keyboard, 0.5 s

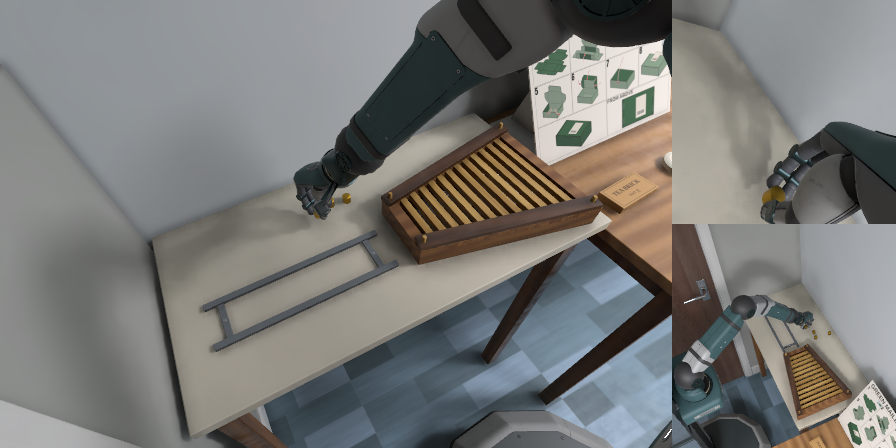R -85 559 492, 0 100 0, -71 0 71, 10, tips 15 33 124, 24 58 125, 6 56 125. Base. Camera 594, -7 78 63, 100 9 0

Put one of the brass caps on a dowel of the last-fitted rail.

> d11 r64 s6 e1 x10 thumb 0 1 -1 index 0 -1 0 middle -1 -1 -1
